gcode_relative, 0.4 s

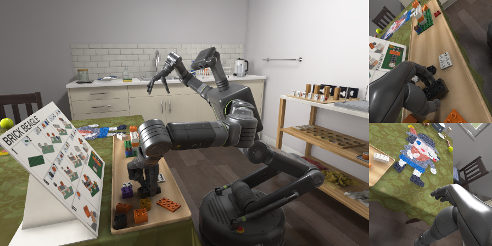R 474 -242 207, 0 0 -100, 100 0 0, 96, tips 15 -12 123, 21 106 124, 4 106 125, -13 107 122, -28 104 102. L 535 561 25, 0 0 -100, -38 92 0, 37, tips 15 -20 124, 24 -73 125, 7 -73 125, -10 -40 66, -22 -39 60. Base. Camera 507 1195 403, -13 -96 -27, -99 14 -2

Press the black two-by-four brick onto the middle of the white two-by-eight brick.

T2 G91 G1 X0.0 Y0.0 Z0.0 A0.0 B0.0 C0.0 S27.5
T2 M100 (thumb) 0.1 -3.0 0.1
T2 M100 (index) 0.0 6.9 0.0
T2 M100 (middle) 0.0 5.5 0.0
